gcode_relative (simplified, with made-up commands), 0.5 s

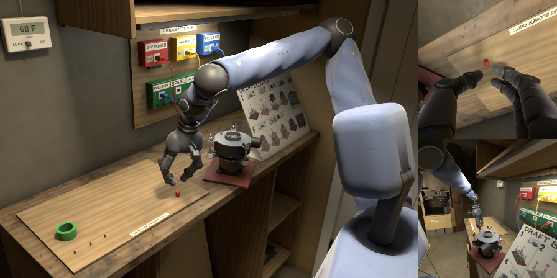R 649 -87 79, 22 0 -98, 45 88 10, 17, tips 0 -21 177, 15 19 178, -15 19 178. Base. Camera -30 583 654, 58 -70 -42, -75 -65 4

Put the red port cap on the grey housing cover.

G91 G1 X-0.1 Y1.2 Z-28.1
